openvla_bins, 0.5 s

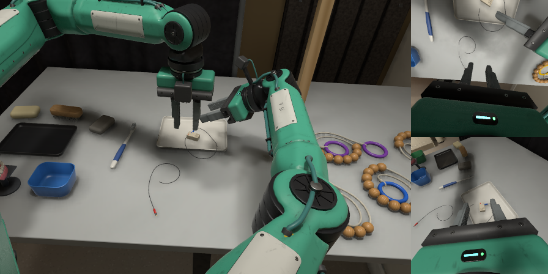R 9 -66 817, -79 20 59, 39 -58 71, 50. L -42 -31 678, -4 81 59, 99 10 -7, 30. Camera 572, 4 -78 -63

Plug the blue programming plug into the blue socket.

done
